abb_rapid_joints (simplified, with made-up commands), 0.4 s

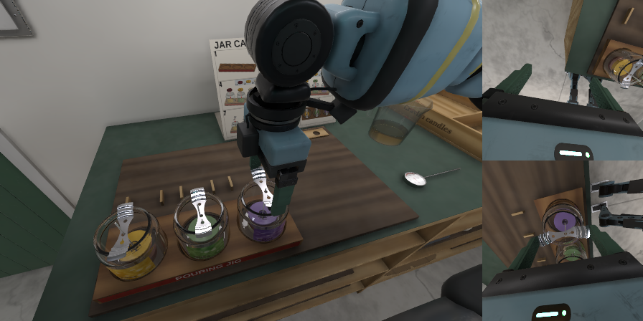R joints 139 36 -87 117 110 -95 172, 415 -124 151, 0 0 -100, -100 0 0, 95. L joints 139 63 -79 119 -69 110 -120, 404 303 193, 0 1 -100, -1 -100 -1, 108. Torso joints 357. Base. Head -16 42. Camera 211 -23 404, 71 -20 -68, -28 -96 0
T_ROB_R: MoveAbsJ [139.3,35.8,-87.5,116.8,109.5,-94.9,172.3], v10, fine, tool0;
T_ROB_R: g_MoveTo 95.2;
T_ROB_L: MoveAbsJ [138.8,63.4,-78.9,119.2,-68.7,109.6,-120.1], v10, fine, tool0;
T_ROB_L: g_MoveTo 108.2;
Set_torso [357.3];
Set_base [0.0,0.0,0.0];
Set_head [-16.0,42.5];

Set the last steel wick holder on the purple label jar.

T_ROB_R: MoveAbsJ [139.8,36.2,-90.0,117.9,108.8,-92.6,172.2], v30, fine, tool0;
T_ROB_R: g_MoveTo 84.2;
Set_base [0.0,-0.2,0.0];
Set_head [-15.8,42.4];
